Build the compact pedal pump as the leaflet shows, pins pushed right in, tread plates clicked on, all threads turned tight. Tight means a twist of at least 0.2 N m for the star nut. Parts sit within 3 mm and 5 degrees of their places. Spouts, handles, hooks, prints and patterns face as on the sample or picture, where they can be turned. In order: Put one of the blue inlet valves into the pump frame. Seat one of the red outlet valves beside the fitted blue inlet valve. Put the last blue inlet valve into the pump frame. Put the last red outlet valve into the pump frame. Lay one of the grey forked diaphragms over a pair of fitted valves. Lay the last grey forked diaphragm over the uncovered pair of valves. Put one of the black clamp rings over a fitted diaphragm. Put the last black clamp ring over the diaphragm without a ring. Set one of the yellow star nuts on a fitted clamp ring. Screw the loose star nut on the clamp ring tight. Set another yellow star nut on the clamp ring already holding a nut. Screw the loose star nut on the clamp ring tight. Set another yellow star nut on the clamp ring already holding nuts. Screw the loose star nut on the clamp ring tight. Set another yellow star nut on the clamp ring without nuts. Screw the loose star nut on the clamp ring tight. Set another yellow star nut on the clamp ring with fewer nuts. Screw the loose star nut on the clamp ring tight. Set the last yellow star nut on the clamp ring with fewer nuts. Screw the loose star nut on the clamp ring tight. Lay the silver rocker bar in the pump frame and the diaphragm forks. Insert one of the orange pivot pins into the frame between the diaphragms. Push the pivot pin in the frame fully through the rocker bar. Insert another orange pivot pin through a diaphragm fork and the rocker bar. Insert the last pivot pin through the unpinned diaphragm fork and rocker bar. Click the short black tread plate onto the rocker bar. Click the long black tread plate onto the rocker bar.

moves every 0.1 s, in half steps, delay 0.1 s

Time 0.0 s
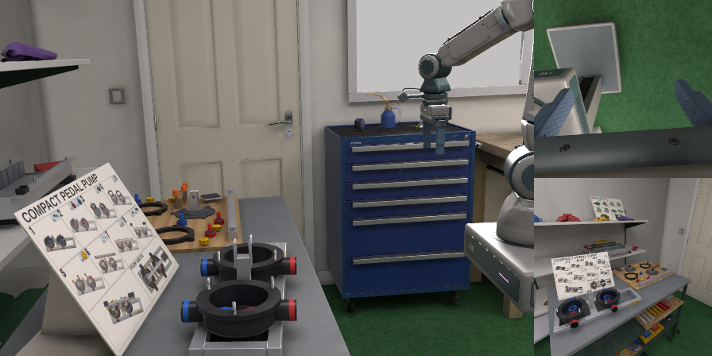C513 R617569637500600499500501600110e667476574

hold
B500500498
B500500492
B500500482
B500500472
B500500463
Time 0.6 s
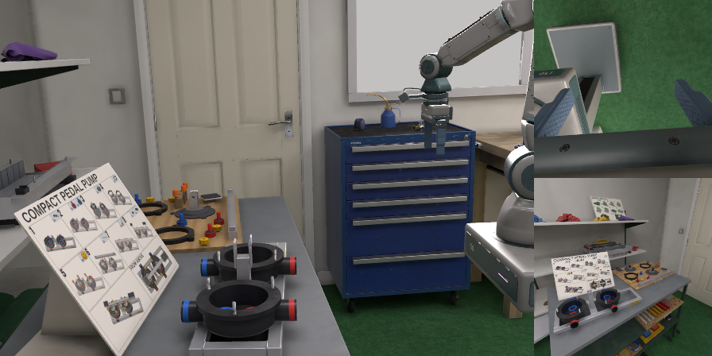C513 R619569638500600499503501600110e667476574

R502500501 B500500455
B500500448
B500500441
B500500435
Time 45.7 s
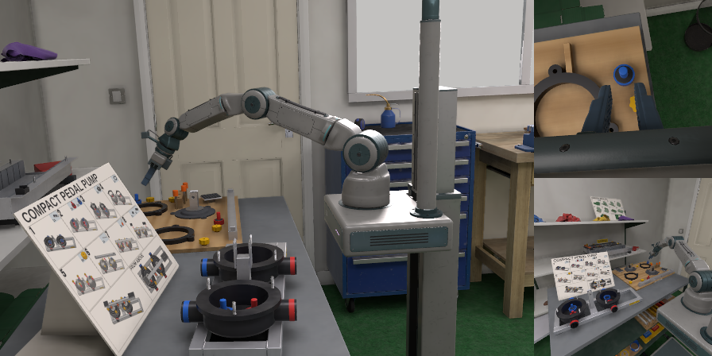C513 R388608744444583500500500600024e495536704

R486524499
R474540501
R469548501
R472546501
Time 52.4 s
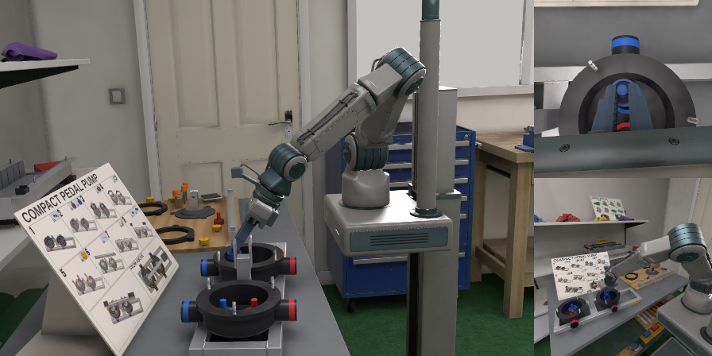C513 R478607558444583500500500600011e580512587

R500540503
R500532503
R500526500
R499528502
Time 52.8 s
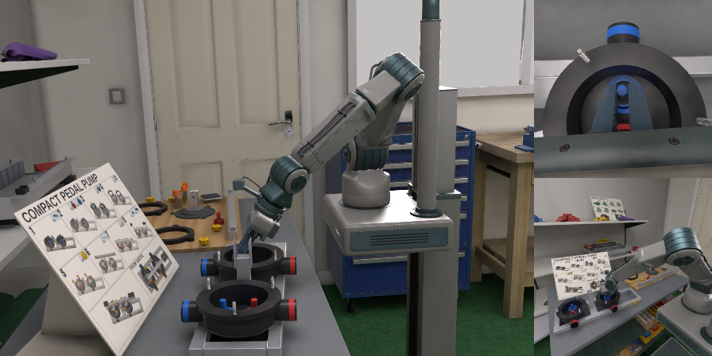C513 R478613559444583500500500600011e579514585

R499530502
R499532502
R500530500
hold
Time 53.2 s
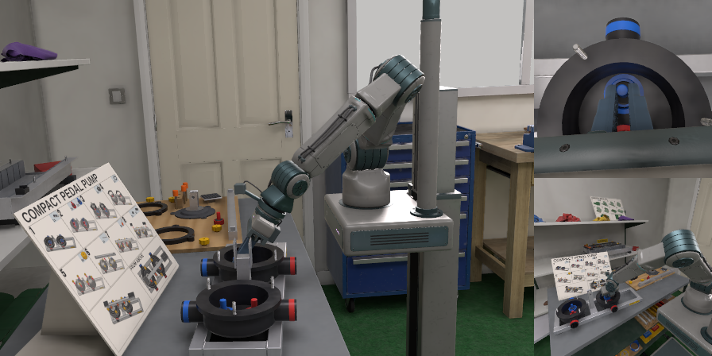C513 R478615559443582500500500600011e579515584

hold
R499514502
R499504502
R499502502501500496500
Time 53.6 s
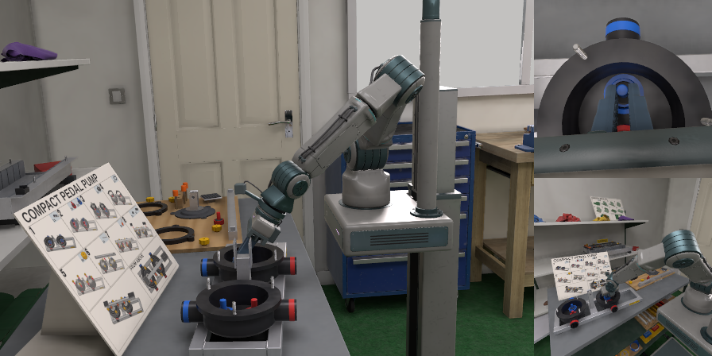C513 R478615559443582500500500600011e579515584

R499502502500500497510
hold
hold
R500498500
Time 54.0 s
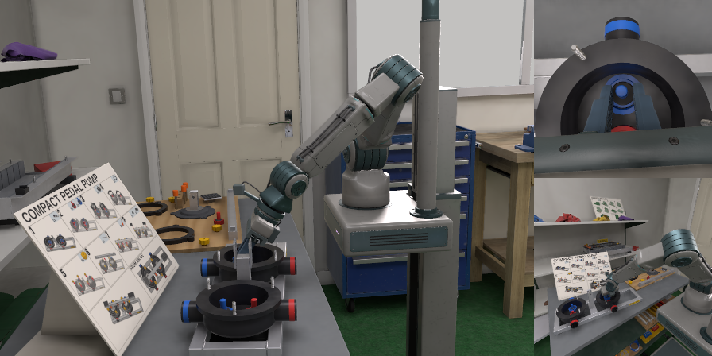C513 R478615559444583500500500600021e578515584

hold
hold
R500482500
R500464500
R500448503501500498500
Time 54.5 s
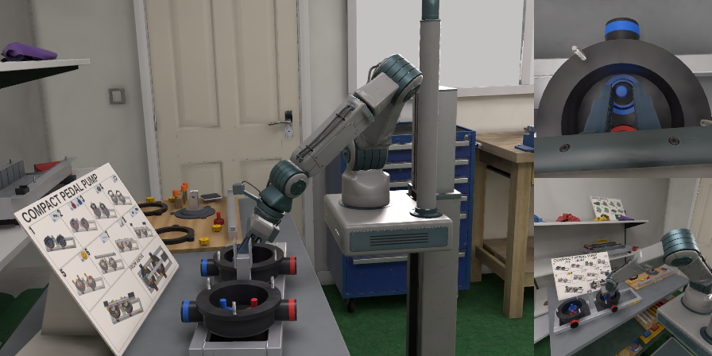C513 R478613559444583500500500600021e579513586

R498446509
R494452531501500496500
R489462557500500493500
R483472588498500489500
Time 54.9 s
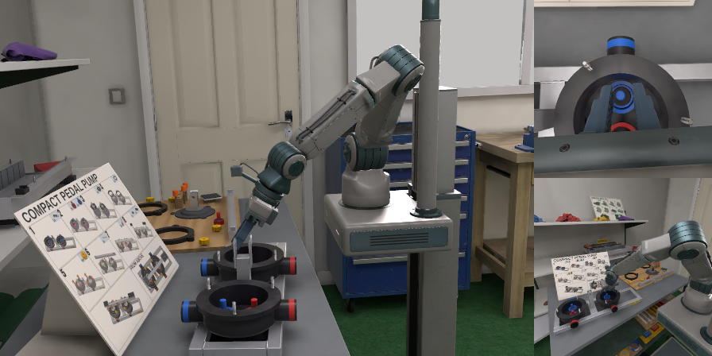C513 R478603563446584500500500600021e578505592

R480482605500500487500
R478490614499500484500
R480494615501500483503e443452568
R480496615501500483500e443460568
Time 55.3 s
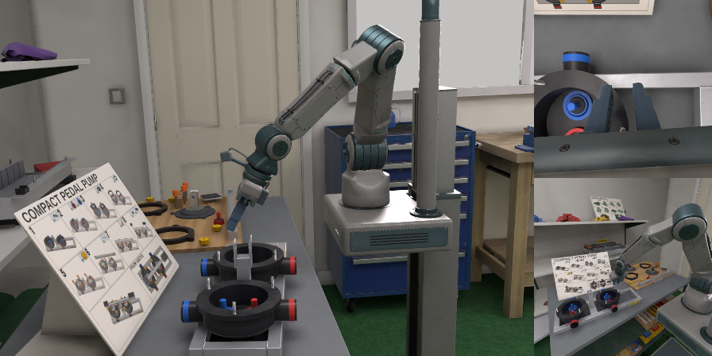C513 R474599584455589500500500600021e567493607

R481500617502500481500
R480502615502502481500
R479504617502502481500
R481506617500500480500
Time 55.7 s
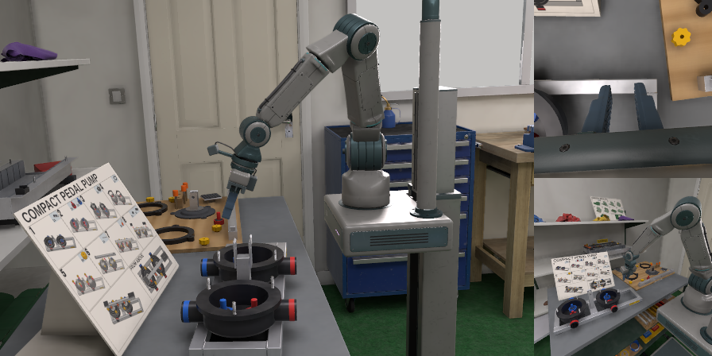C513 R470599608466594500500500600024e555487620

R481508617499500482500
R481508617499500482500
R481510614502500481500
R480510615502500481500e443512525
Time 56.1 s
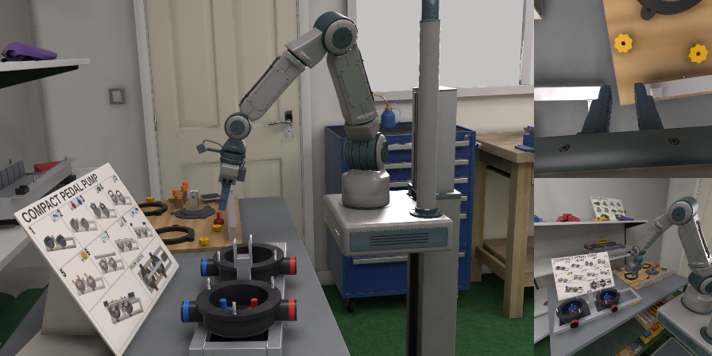C513 R467601631480598499500500600024e543486631

R481512617501500483500
R481512617501500483500
R481514614502500484500
R480516605501500486500
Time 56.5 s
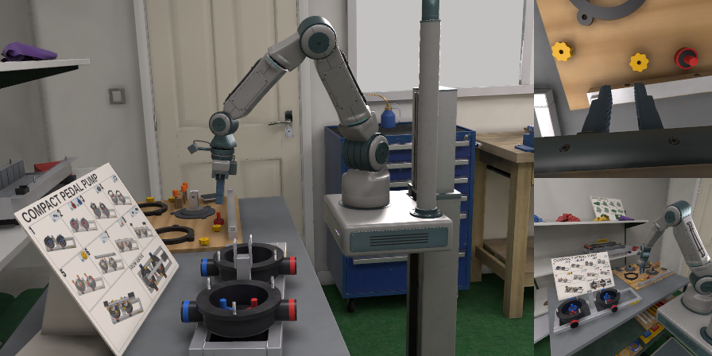C513 R463603655492600500500500600024e531489636

R484516593500500490500
R489514570500500493500
R493512545501500496500
R497508520e483512499
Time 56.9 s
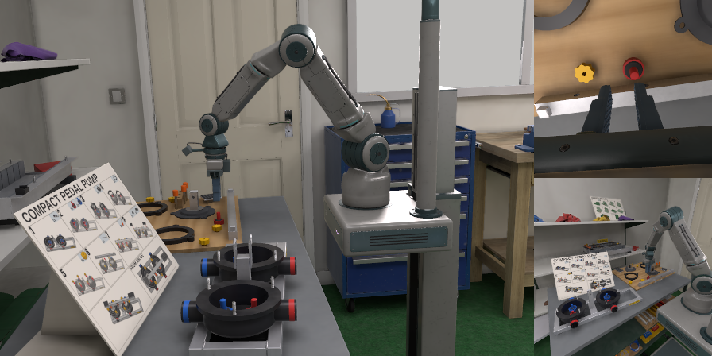C513 R460607672499600500499500600024e522493642

hold
R500500500
hold
R500502500
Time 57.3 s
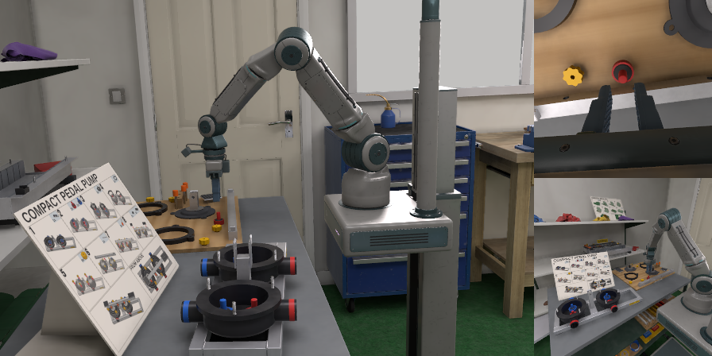C513 R460607674500600500499500600024e521494641

R501512498
R501526498
R503544500500500497500
R503554500
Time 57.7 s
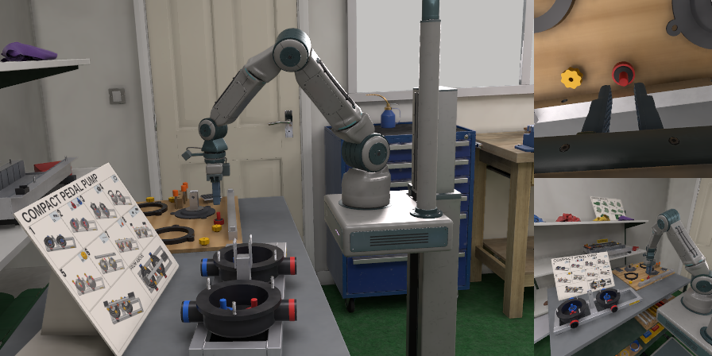C513 R460612673500600500499500600024e518496641

R503552500
R503540500
R502526501
R500516500
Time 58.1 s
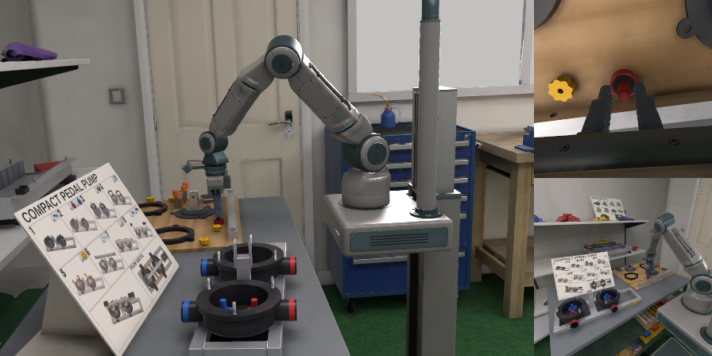C513 R460621674501600500500500600024e513500641

R498508499
hold
hold
R500500500499500502476
hold
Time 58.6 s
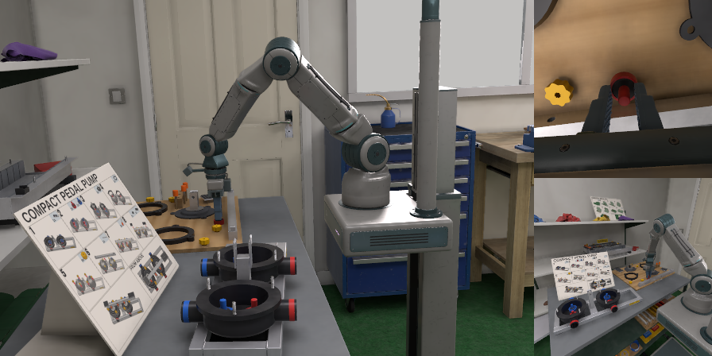C513 R460622673501600500499500600024e513500641

hold
hold
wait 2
R500484503
R500468500
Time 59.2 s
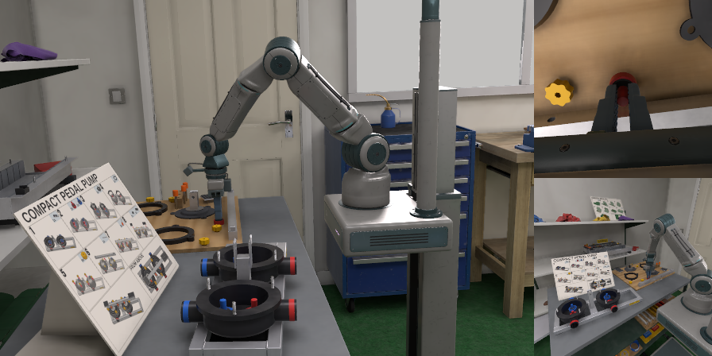C513 R460622673500600500499500600011e513500642

R503454490
R507450475
R515450451501500498500
R523452427e556472462
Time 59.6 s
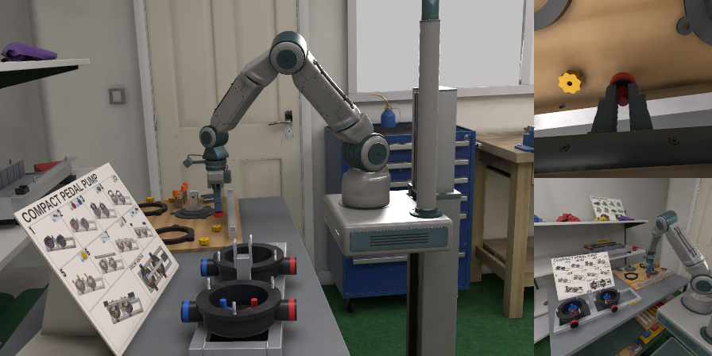C513 R461613670500600499500501600011e521494639

R526456409
R528460401
R529464399
R529468399500500500500
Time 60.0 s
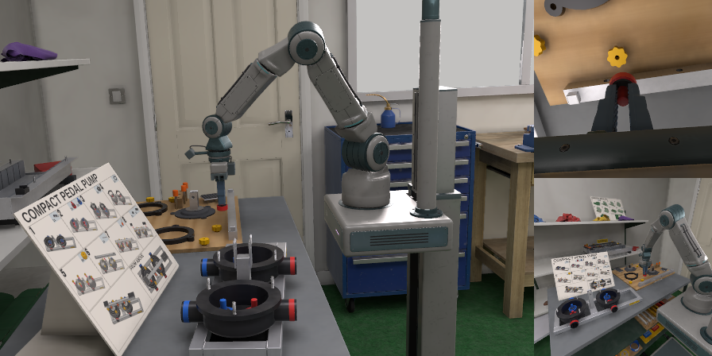C513 R466604652500600500499500600011e534489633

R530472397
R529476396e549490475
R530478395e545494474
R530480395e542496474
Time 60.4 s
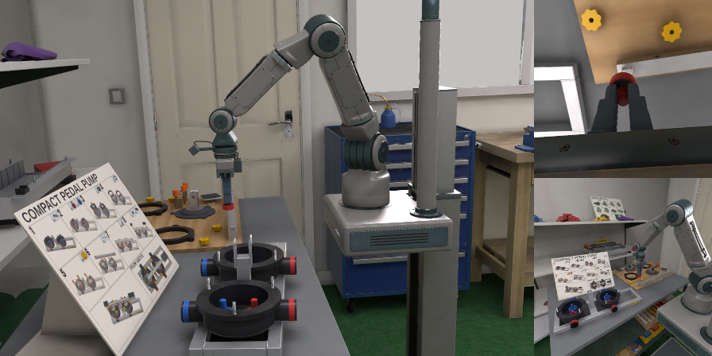C513 R472598631500600500500500600011e544487628

R530480395e537498475
R530482395
R530486395
R531490393
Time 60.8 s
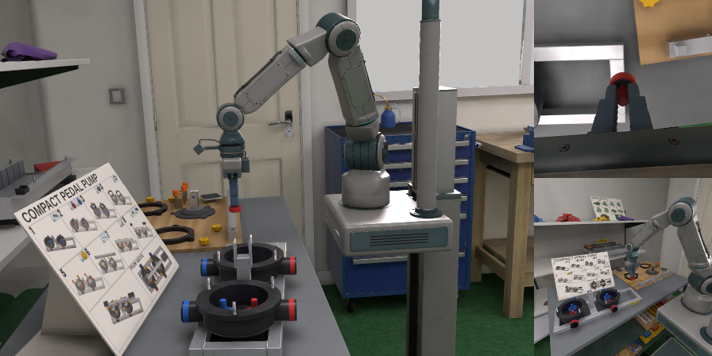C513 R479594609500600501500499600011e551487622

R531492393
R531494393
R530498395e521520456
R530504395
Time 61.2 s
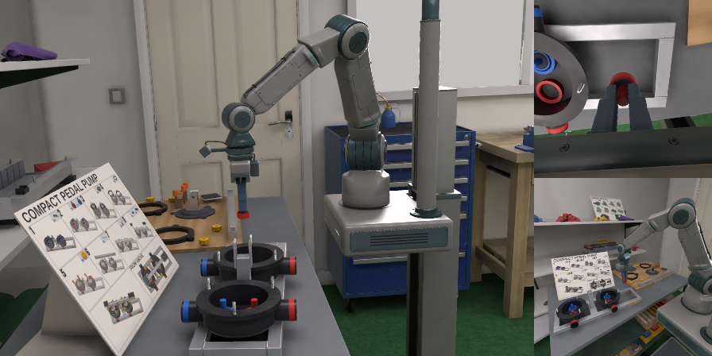C513 R485593587500600501500499600011e555490615

R530512395
R530520397
R527532412
R521542430
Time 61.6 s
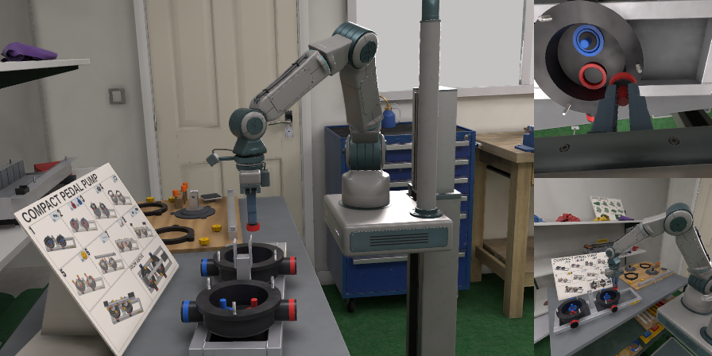C513 R491596566500600501499499600011e557496604

R513542457
R505534481
R502518497
R500506500
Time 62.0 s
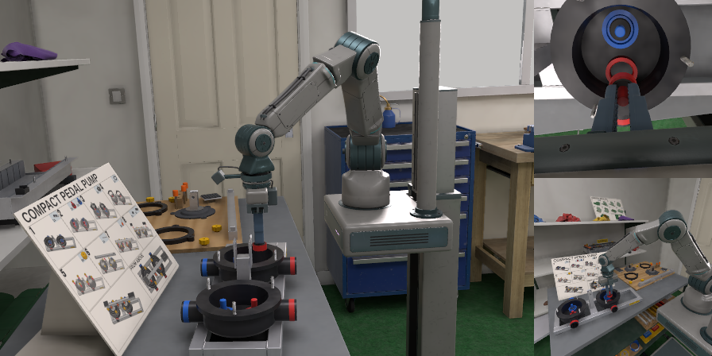C513 R493604558500600501500499600011e556500599

hold
hold
R500512500
R502526501
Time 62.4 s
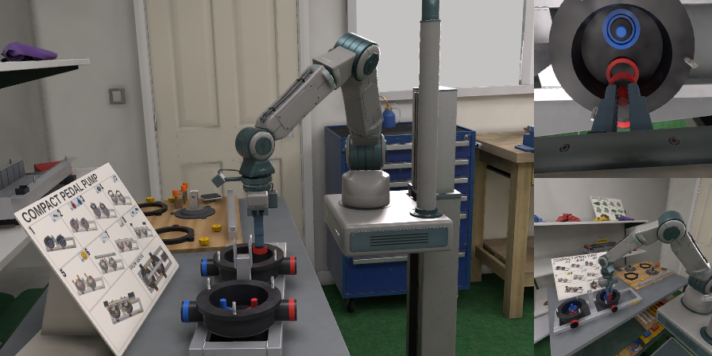C513 R493605558500600500500500600011e556501599

R503540500e499518482
R503546500
R501540498
R500532500
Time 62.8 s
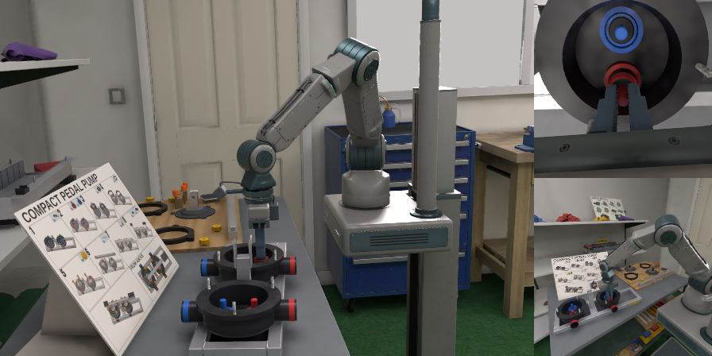C513 R494613557500600501499499600011e555505596

R499526502
R499526502
R500532500
R500534500
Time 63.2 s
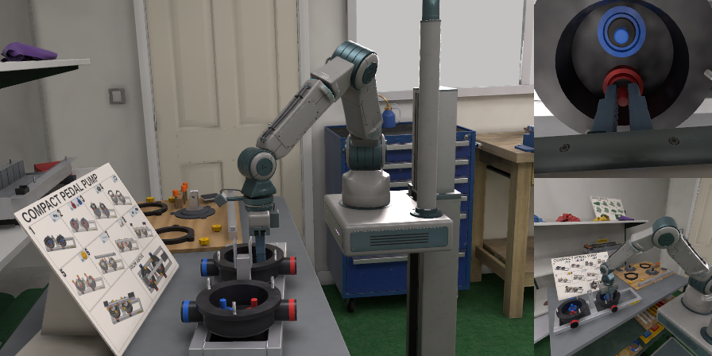C513 R493616557500600500500500600011e554506595

R500534500
hold
hold
R500514500
R500504500
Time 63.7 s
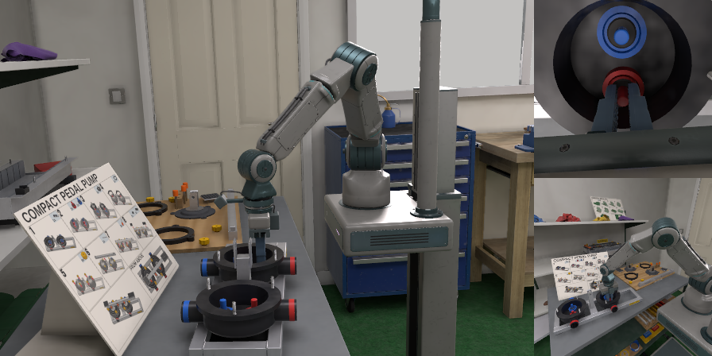C513 R493617557500600500500500600011e554506594

R500500500
R500500500500500500510
hold
hold
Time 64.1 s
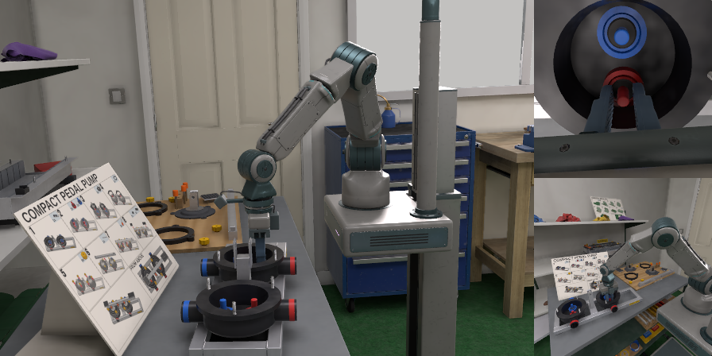C513 R493617557500600500500500600021e554506595

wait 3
R500484500
R500466503
R499446504
R497438510
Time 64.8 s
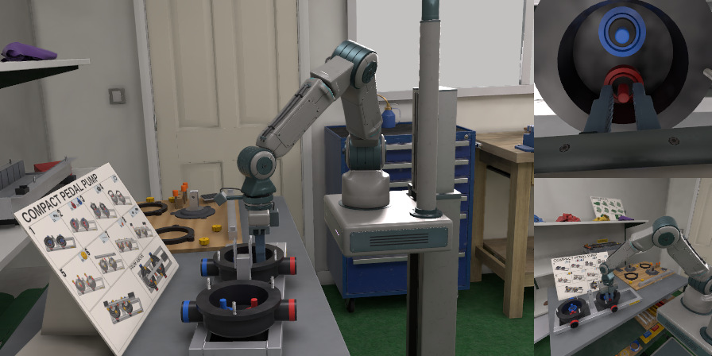C513 R494612558500600500500500600021e555503597

R488438529
R480444553e506466538
R469454580500500503500
R466466595500500503503
